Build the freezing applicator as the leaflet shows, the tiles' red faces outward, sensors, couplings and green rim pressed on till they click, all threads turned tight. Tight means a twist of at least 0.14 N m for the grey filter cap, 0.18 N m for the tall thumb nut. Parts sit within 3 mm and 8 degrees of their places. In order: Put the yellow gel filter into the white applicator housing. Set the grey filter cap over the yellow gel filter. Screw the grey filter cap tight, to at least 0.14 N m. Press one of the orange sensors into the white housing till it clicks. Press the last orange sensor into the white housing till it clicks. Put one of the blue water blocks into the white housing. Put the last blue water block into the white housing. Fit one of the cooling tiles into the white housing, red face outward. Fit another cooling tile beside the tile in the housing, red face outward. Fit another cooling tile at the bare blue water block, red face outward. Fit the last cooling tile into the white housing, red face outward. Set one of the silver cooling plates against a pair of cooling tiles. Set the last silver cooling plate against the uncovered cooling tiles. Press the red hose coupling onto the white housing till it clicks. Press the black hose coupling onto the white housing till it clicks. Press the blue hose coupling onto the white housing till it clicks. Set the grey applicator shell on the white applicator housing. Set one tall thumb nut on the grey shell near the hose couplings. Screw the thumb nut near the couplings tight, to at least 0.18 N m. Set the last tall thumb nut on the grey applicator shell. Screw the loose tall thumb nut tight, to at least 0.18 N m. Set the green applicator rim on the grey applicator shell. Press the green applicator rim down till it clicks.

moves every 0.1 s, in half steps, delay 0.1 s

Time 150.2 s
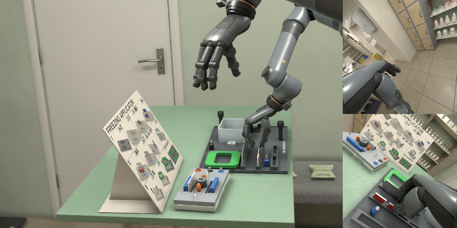C516 R564666694499600500402499520017t517530624i525564625m506563625r487540567e620558747 L521570545500600500571500570096t517513622i529394623m506393625r482393621e612547518

R503530501
R499514498
R500504500
hold
hold
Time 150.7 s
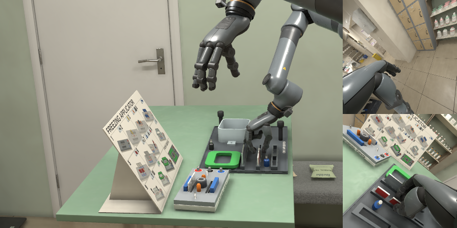C516 R564672695500600500402500520017t517530624i525564625m506563625r487540567e618561747 L520570545500600500571500570096t517513622i529394623m506393625r482393621e612547518

hold
hold
Rt500506500i499494500m500495500
hold
Rt500506500i499494500m500494500
Rt500506500i499494500m500494500
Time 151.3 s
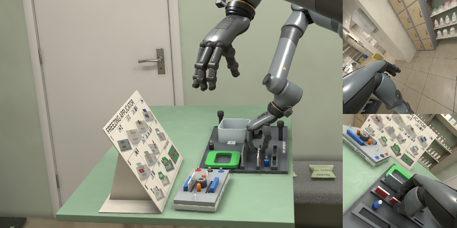C516 R564672695500600500402500520009t517534624i525559625m506560625r487540567e618561747 L520570545500600500571500570096t517513622i529394623m506393625r482393621e612547518

Rt500506500i499494500m500494500
Rt500503499i500497499m500499499
Rt501505497i500497498m500498498r500500499
Rt501510496i500496498m500497497r500500497
Rt501511496i500495498m500495498
